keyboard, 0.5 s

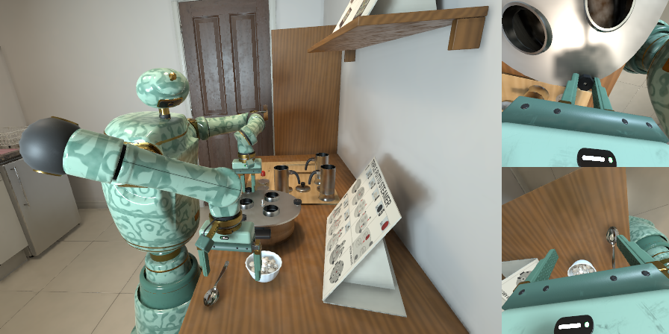R -69 427 503, 0 100 0, -98 0 19, 110. L -35 442 993, -1 100 -1, -100 -1 7, 26. Base. Camera 1388, -2 33 94, 100 6 0

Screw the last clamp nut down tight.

L> f1 e30 l1 x26
